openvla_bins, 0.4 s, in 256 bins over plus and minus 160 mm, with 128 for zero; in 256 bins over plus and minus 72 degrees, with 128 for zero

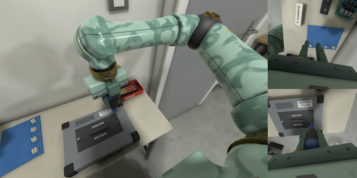R -73 46 376, 3 71 70, 81 -43 40, 29. L -482 179 291, 1 67 74, -45 -65 61, 24. Base. Camera 503, 0 -68 -73

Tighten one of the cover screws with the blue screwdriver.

127 127 128 128 188 192 1 128 128 128 128 128 128 55 128 128 128
